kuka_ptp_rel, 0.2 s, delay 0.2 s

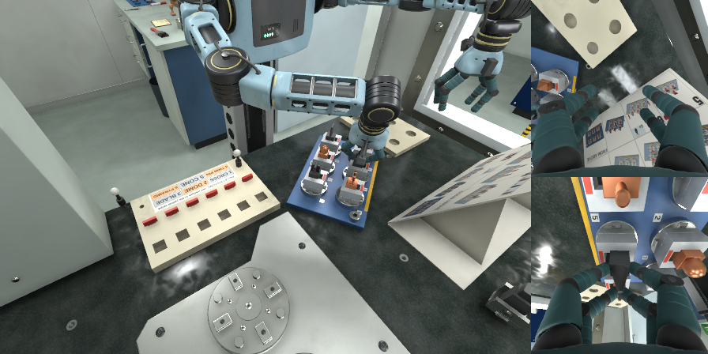R joints 76 18 -79 63 -80 85 11, 521 -26 97, -24 35 -91, -85 -53 1, 18, tips 19 -17 130, 19 18 131, -19 4 126, -19 -6 127. L joints 92 27 -83 60 -93 98 81, 600 201 200, 0 0 -100, 66 75 0, 60, tips 19 38 131, 19 -38 131, -19 -38 131, -19 38 131. Torso joints 730. Base. Camera 819 -531 548, -59 39 -71, 57 82 -2

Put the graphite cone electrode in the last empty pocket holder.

R: PTP_REL {A1 0.00, A2 -0.05, A3 0.00, A4 -0.11, A5 0.01, A6 0.01, A7 -0.06}
R: GRIP(5.6)
R: SET_thumb({thumb_x 0.0, thumb_y -15.1, thumb_z 5.0})
R: SET_index({index_x 0.0, index_y 26.1, index_z 12.0})
R: SET_middle({middle_x 0.0, middle_y 14.1, middle_z 7.1})
R: SET_ring({ring_x 0.0, ring_y -14.1, ring_z 7.0})
L: PTP_REL {A1 0.00, A2 -0.06, A3 -0.01, A4 -0.11, A5 -0.01, A6 -0.01, A7 -0.06}
L: GRIP(59.4)
